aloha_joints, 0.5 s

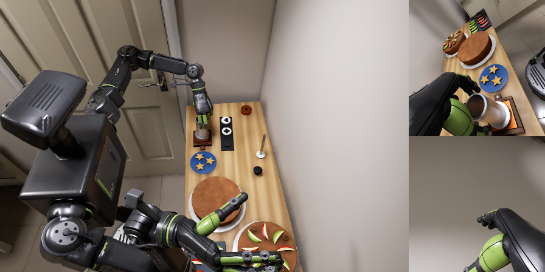R joints 58 14 -2 134 -11 -89 93, 486 -275 572, 94 30 17, 27 -94 21, 96, tips 15 -12 123, 21 106 124, 4 106 125, -13 107 122, -28 104 102. L joints 103 84 -109 104 123 -66 -66, 383 354 142, 0 1 -100, -24 97 1, 64, tips 14 -7 124, 24 -86 125, 6 -86 125, -10 -40 66, -21 -39 60. Torso joints 467. Base. Camera 416 -413 992, -2 62 -78, 100 -3 -5
[1.796, 1.474, -1.896, 1.813, 2.144, -1.152, -1.149, 0.67, 0.014, -0.007, 0.124, 0.024, -0.086, 0.125, 0.006, -0.086, 0.125, -0.010, -0.040, 0.066, -0.021, -0.039, 0.060, 1.006, 0.241, -0.041, 2.342, -0.197, -1.549, 1.632, 1.00, 0.015, -0.012, 0.123, 0.021, 0.106, 0.124, 0.004, 0.106, 0.125, -0.013, 0.107, 0.122, -0.028, 0.104, 0.102, 0.467, 0.000, 0.000, 0.000]

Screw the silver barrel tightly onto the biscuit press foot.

[1.771, 1.671, -1.849, 2.181, 1.447, -0.874, 0.098, 0.67, 0.014, -0.007, 0.124, 0.024, -0.086, 0.125, 0.006, -0.087, 0.125, -0.010, -0.040, 0.065, -0.021, -0.039, 0.060, 1.014, 0.241, -0.042, 2.335, -0.197, -1.550, 1.631, 1.00, 0.015, -0.012, 0.123, 0.021, 0.106, 0.124, 0.004, 0.106, 0.125, -0.013, 0.107, 0.122, -0.028, 0.104, 0.102, 0.465, 0.000, 0.000, 0.000]
